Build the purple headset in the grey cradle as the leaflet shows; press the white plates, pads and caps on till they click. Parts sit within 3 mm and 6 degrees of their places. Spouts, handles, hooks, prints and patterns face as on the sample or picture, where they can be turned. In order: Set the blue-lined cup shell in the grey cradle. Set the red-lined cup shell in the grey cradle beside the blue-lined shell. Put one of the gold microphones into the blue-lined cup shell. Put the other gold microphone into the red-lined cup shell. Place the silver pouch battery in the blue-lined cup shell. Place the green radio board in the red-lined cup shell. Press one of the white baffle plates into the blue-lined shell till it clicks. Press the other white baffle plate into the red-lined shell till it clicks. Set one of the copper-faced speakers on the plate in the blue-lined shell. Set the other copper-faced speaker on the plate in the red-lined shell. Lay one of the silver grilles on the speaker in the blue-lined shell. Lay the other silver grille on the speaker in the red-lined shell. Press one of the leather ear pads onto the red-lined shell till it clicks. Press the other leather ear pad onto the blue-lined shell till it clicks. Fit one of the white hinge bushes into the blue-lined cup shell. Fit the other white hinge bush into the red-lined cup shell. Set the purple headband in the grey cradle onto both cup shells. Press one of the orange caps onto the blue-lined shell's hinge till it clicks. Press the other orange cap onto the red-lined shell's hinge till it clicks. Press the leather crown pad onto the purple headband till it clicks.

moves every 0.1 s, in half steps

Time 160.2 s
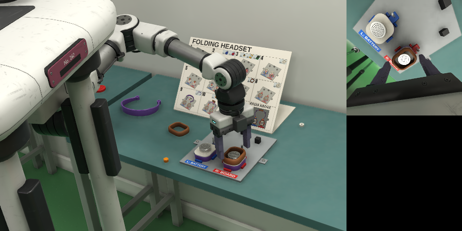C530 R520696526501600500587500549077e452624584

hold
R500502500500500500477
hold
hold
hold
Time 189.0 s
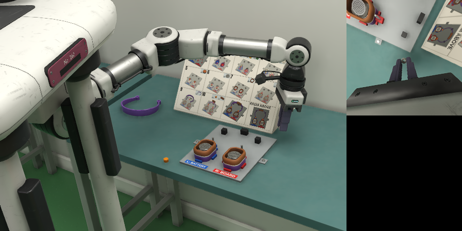C530 R556693546483599499492500600013e479629566

R433500462500436500500
R431500467498438501500
R429500472498438501500
R428500477498436501500
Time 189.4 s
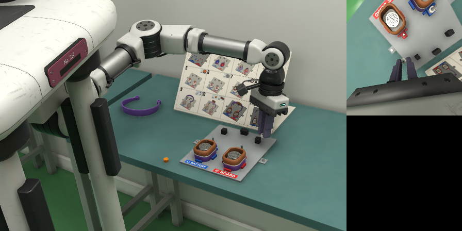C530 R541693539485599492449500586013e468627576

R430502480498438501500
R435502482498444501500
R449504486498456501500
R466504490501470502500
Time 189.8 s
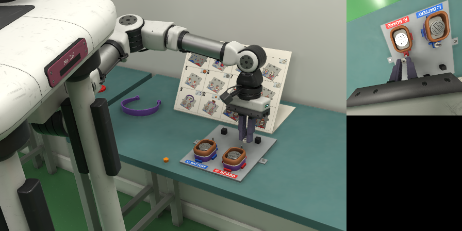C530 R530694536489599487424500565013e455624583

R481506495501484502500
R491506499500492500500
hold
hold
